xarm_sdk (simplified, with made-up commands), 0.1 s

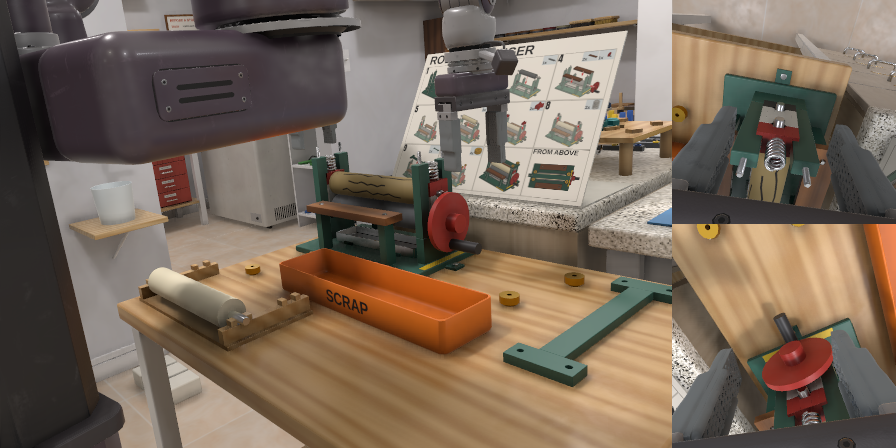R 472 -150 184, 0 -1 -100, -91 41 -1, 70. L 549 228 201, 0 1 -100, 99 -17 0, 70. Base. Camera -281 -523 324, 73 63 -26, 63 -77 -10
right.set_servo_cartesian([472.1, -150.2, 183.9, -179.7, -0.4, -114.2])
right.set_gripper_position(629)
left.set_servo_cartesian([548.9, 227.8, 201.2, -179.7, -0.3, 80.5])
left.set_gripper_position(636)
base.move(0.0, 0.0, 0.0)

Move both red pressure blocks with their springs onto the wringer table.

right.set_servo_cartesian([490.3, -111.2, 198.5, -180.0, 0.1, -101.5])
left.set_servo_cartesian([549.1, 228.0, 201.0, -179.7, -0.2, 80.5])
